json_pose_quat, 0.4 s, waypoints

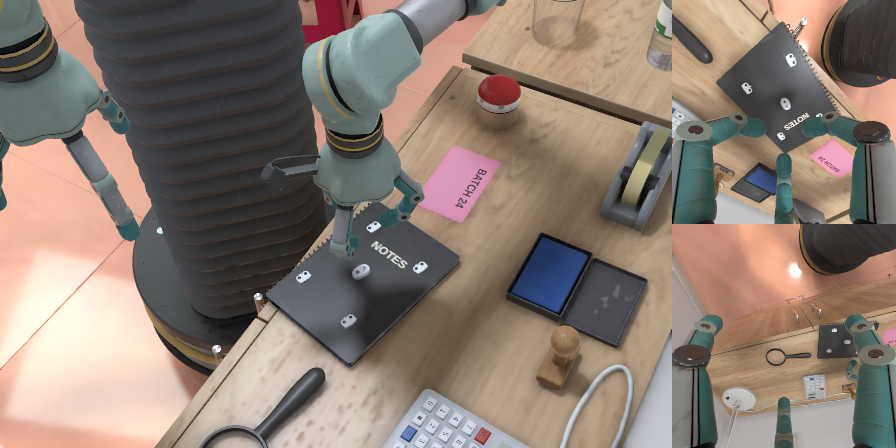R 560 -129 292, 0 0 -100, 0 100 0, 142, tips 0 -82 147, 71 41 147, -71 41 147. L 549 145 110, 0 0 -100, -89 -45 0, 44, tips 0 30 133, 26 -15 133, -26 -15 133. Camera 1119 34 844, -62 9 -78, 22 97 -7
{"right": {"position": [0.560, -0.129, 0.292], "rotation": [0.001, 0.000, -1.000, 0.000], "gripper": 0.142, "thumb": [0.000, -0.082, 0.147], "index": [0.071, 0.041, 0.147], "middle": [-0.071, 0.041, 0.147]}, "left": {"position": [0.549, 0.145, 0.110], "rotation": [0.000, 0.851, -0.525, 0.000], "gripper": 0.044, "thumb": [0.000, 0.030, 0.133], "index": [0.026, -0.015, 0.133], "middle": [-0.026, -0.015, 0.133]}}

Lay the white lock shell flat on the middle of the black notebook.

{"done": true}
